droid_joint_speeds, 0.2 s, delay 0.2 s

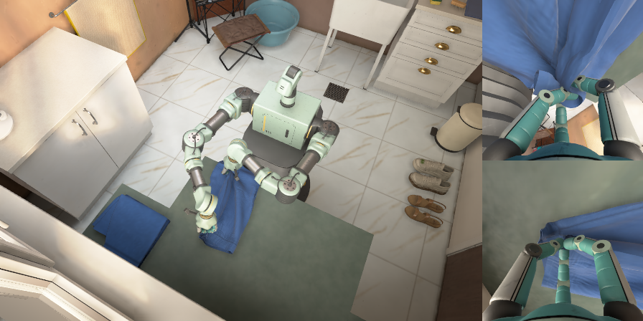R joints 99 14 -102 64 -115 93 43, 655 -87 839, 20 0 -98, -92 34 -19, 2, tips 0 -4 146, 9 5 140, -9 8 148. L joints 95 -2 -87 109 -118 97 61, 335 -138 845, 0 -18 -98, 93 -35 6, 16, tips 0 15 143, -18 9 133, -9 -9 141. Torso joints 216. Base. Camera 930 237 2183, -44 -23 -87, -47 88 0

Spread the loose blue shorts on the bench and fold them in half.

[0.00, 0.00, 0.00, -0.02, 0.00, 0.00, -0.02, 0.79, 0.000, 0.000, 0.000, 0.000, 0.000, 0.000, 0.000, 0.000, 0.000, 0.00, -0.01, 0.00, 0.00, 0.00, 0.00, 0.01, 0.88, 0.000, 0.000, 0.000, 0.000, 0.000, 0.000, 0.000, 0.000, 0.000, 0.000, 0.000, 0.000, 0.00]
